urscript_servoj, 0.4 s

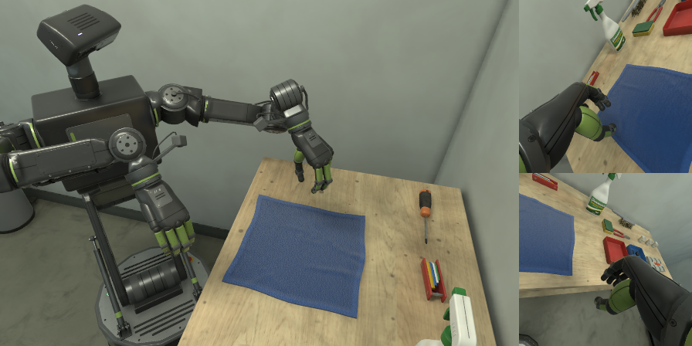R joints 112 10 -92 93 -104 78 -107, 491 74 1066, 0 0 -100, 97 23 0, 35, tips 15 21 124, 21 71 126, 4 71 125, -12 71 122, -28 73 109. L joints 59 64 -22 104 59 -101 32, 486 418 1071, 0 0 -100, -97 -23 0, 35, tips 15 -21 124, 24 -71 125, 6 -71 125, -10 -40 66, -22 -39 60. Torso joints 379. Camera 1014 -15 1655, -68 37 -63, 49 87 -1
servoj([1.9463, 0.1793, -1.6096, 1.6296, -1.8202, 1.3622, -1.8607]) # right
rq_move(161) # right
set_thumb([0.015, 0.021, 0.124]) # right
set_index([0.021, 0.071, 0.126]) # right
set_middle([0.004, 0.071, 0.125]) # right
set_ring([-0.012, 0.071, 0.122]) # right
set_little([-0.028, 0.073, 0.109]) # right
servoj([1.0303, 1.1091, -0.3860, 1.8177, 1.0326, -1.7686, 0.5554]) # left
rq_move(163) # left
set_thumb([0.015, -0.021, 0.124]) # left
set_index([0.024, -0.071, 0.125]) # left
set_middle([0.006, -0.071, 0.125]) # left
set_ring([-0.010, -0.040, 0.066]) # left
set_little([-0.022, -0.039, 0.060]) # left
set_torso([0.379])

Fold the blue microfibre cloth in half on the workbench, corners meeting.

servoj([1.8707, 0.0979, -1.6249, 1.5180, -1.8598, 1.2385, -2.0023]) # right
rq_move(185) # right
set_thumb([0.015, 0.026, 0.124]) # right
set_index([0.021, 0.067, 0.125]) # right
set_middle([0.004, 0.068, 0.125]) # right
set_ring([-0.012, 0.069, 0.122]) # right
set_little([-0.028, 0.071, 0.109]) # right
servoj([1.1560, 0.8552, -0.5699, 1.5516, 0.7283, -1.7144, 0.6194]) # left
rq_move(192) # left
set_thumb([0.015, -0.027, 0.123]) # left
set_index([0.023, -0.068, 0.125]) # left
set_middle([0.006, -0.067, 0.124]) # left
set_ring([-0.010, -0.040, 0.065]) # left
set_little([-0.021, -0.039, 0.059]) # left
